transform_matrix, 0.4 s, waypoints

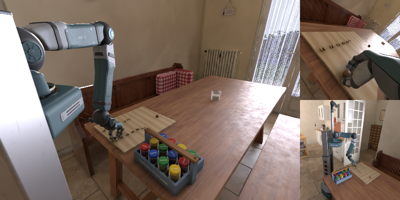R 425 -87 766, 7 13 -99, 88 -48 0, 32, tips 15 23 124, 24 70 125, 6 70 125. Base. Camera -298 -333 1303, 92 5 -39, 5 -100 -2
matrix: 0.469 0.880 0.074 0.425 0.870 -0.475 0.133 -0.087 0.153 0.002 -0.988 0.766; gripper: 0.032; thumb: 0.015 0.023 0.124; index: 0.024 0.070 0.125; middle: 0.006 0.070 0.125
base: 0.000 0.000 0.000

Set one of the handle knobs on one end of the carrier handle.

matrix: 0.467 0.881 0.074 0.425 0.871 -0.472 0.135 -0.087 0.153 0.002 -0.988 0.767; gripper: 0.019; thumb: 0.015 0.030 0.124; index: 0.024 0.063 0.125; middle: 0.006 0.061 0.126
